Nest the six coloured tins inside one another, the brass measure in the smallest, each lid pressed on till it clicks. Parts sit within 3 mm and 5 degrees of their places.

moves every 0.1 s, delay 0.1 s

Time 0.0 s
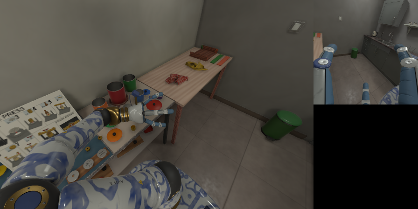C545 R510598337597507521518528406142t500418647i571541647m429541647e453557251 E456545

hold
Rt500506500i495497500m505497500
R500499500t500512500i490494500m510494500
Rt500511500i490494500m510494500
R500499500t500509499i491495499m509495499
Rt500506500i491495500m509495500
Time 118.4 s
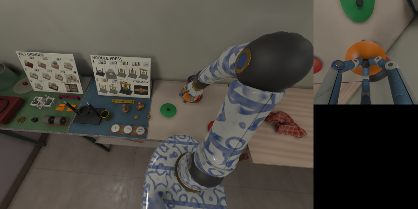C558 R557654369505592538511462592015t500484646i513508646m488507646e549535291 E505558

R529484539486501501500
R527486541484501502500i472481477
R525490543484501503500
R524496542485500503500
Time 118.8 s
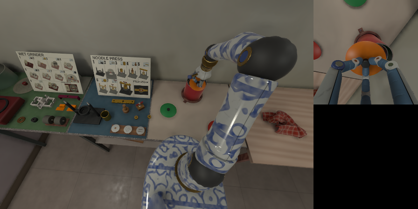C558 R570648386503599516513484598015t500484646i513508646m488507646e559544304 E505558

R521503538487500503500
R513509525492501501500
R505512511498500500500
R501507503
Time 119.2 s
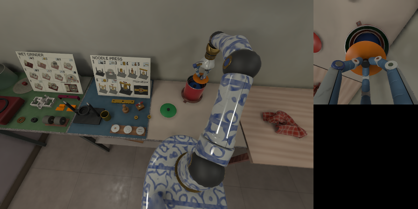C558 R578651399500600499514501599015t500484646i514508646m488507646e565564322 E505558

hold
R500500500
hold
hold
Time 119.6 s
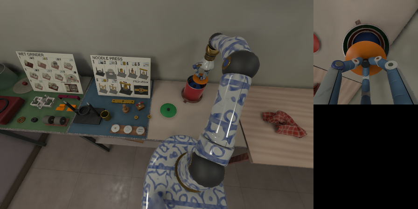C558 R578652400500600500514500599015t500484646i514508646m488507646e566565323 E505558

hold
hold
R496501499
R492503498
R491503497
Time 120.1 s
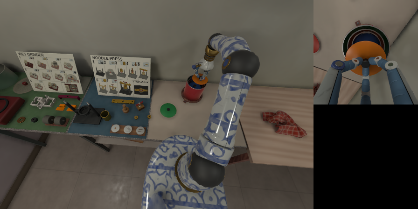C558 R577652399500600500514500599015t500484646i514508646m488507646e565565323 E505558

R491504497
R493505498
R496506498
R498511499
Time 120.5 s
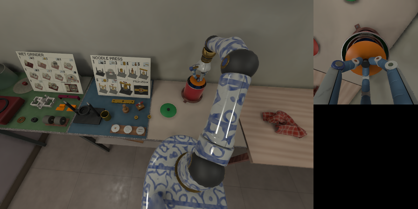C558 R573655398500600500513500599015t500484646i514508646m488507646e564564323 E505558

R499517500
R500521500
R501521499
R501517499
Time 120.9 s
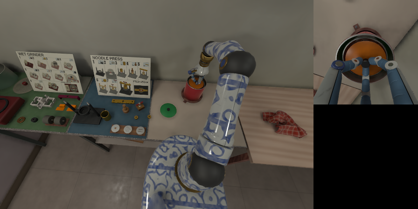C558 R573663398500600500513500599015t500484646i514508646m488507646e564566325 E505558

R500513500
R500511500
R500512500i472481477m527482478
R500516500
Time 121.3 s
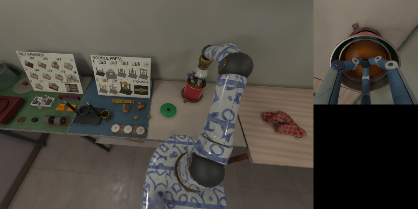C558 R573667399500600500514500599015t500484645i514508645m488507645e565569327 E505558

R500519500i471483477m529483477
hold
hold
R500510500
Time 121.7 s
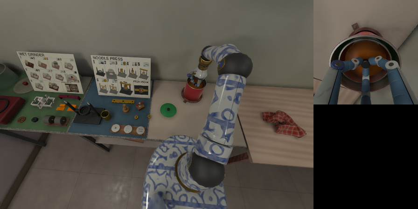C558 R573667399500600501514499599015t500484645i514508645m488507645e565569328 E505558

R500503500
R500499500
R500497500
R500497500
